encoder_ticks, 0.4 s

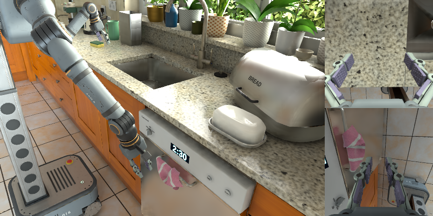R joints -55 77 58 144 -28 -162, 211 -720 781, 29 -9 -95, -96 0 -29, 30. L joints 19 1 113 1 -112 0, 535 217 1008, 34 0 -94, 0 -100 0, 106. Torso joints 776. Camera -155 -1275 1405, 55 68 -48, 79 -61 3
1420,2924,2707,3684,1735,205,30,2269,2054,3333,2056,771,2051,106,776

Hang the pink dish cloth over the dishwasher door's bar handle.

done
